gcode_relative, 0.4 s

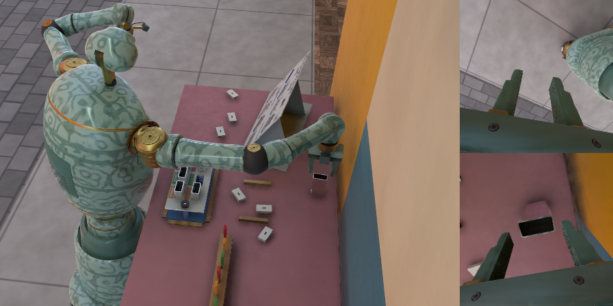R 561 -542 940, 0 1 -100, 61 -79 0, 63. L 386 377 989, -1 0 -100, -52 -86 0, 36. Base. Camera -488 -1245 2244, 47 53 -71, 75 -66 1

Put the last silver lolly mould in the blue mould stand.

T1 G91 G1 X0.7 Y-0.1 Z-29.2 A0.0 B0.1 C-0.5 S63.2
